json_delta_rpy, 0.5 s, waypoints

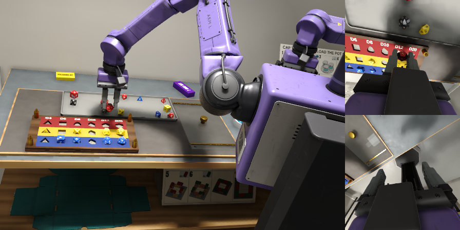R 357 19 1114, 0 0 -100, 0 -100 0, 94. L 307 570 939, 1 0 -100, 35 -94 0, 26. Base. Camera -661 319 1519, 86 3 -50, 15 -97 19

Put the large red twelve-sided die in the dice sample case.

{"right": {"position": {"x": 0.0, "y": 0.1, "z": 0.0}}, "left": {"position": {"x": -30.7, "y": -0.8, "z": -26.8}, "rotation": {"roll": -0.1, "pitch": 0.3, "yaw": 0.0}, "grip": 0.23}}
